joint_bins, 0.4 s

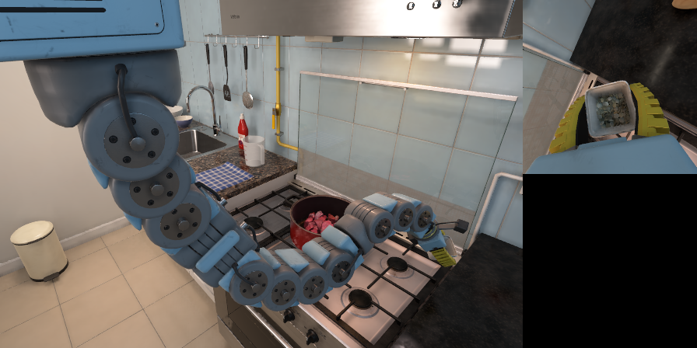R joints 8 10 7 22 3 -25 -137, 808 -221 1042, 65 -28 -71, -67 -65 -35, 60. Torso joints 433. Base. Camera 9 -392 1621, 57 69 -45, 76 -65 -3

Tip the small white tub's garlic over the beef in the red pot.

128 128 128 128 128 128 128 156 128 128 206 128
